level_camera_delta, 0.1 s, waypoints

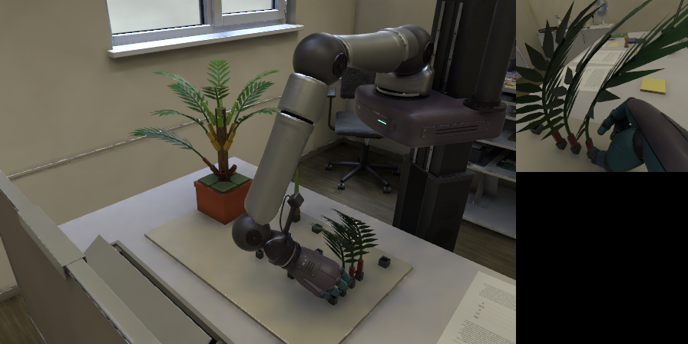R 172 596 674, 48 73 49, 71 0 -70, 11, tips 15 29 125, 15 65 126, 6 44 75, -10 41 66, -22 39 60. Base. Camera 673, 0 45 89, 100 1 0

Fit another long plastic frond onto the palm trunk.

R510518513500501499499t500499500i499500500m500500500r500500500l500500500 B500499499
